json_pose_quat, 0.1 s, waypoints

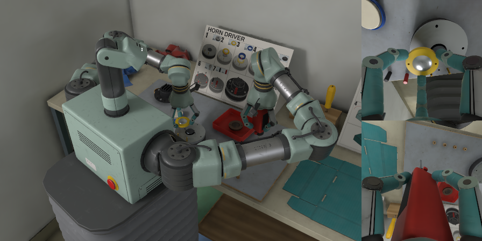R 449 -171 1053, -1 0 -100, 17 99 0, 41, tips 0 -28 144, 26 13 145, -25 13 145. L 415 167 897, 0 0 -100, 50 -87 0, 53, tips 0 35 146, 29 -17 146, -30 -18 146. Base. Camera -456 -784 1986, 51 57 -64, 71 -70 -5
{"right": {"position": [0.449, -0.171, 1.053], "rotation": [0.005, -0.087, -0.996, -0.001], "gripper": 0.041, "thumb": [0.000, -0.028, 0.144], "index": [0.026, 0.013, 0.145], "middle": [-0.025, 0.013, 0.145]}, "left": {"position": [0.415, 0.167, 0.897], "rotation": [0.001, 0.966, 0.260, -0.002], "gripper": 0.053, "thumb": [0.000, 0.035, 0.146], "index": [0.029, -0.017, 0.146], "middle": [-0.030, -0.018, 0.146]}, "base": [0.000, 0.000, 0.000]}

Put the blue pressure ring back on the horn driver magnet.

{"right": {"gripper": 0.026, "thumb": [0.000, -0.004, 0.133], "index": [-0.008, -0.005, 0.124], "middle": [0.008, -0.004, 0.124]}, "left": {"position": [0.418, 0.136, 0.896], "rotation": [0.001, 0.944, 0.331, -0.002], "gripper": 0.038, "thumb": [0.000, 0.025, 0.144], "index": [0.018, -0.010, 0.142], "middle": [-0.018, -0.010, 0.142]}, "base": [0.000, 0.000, -0.001]}
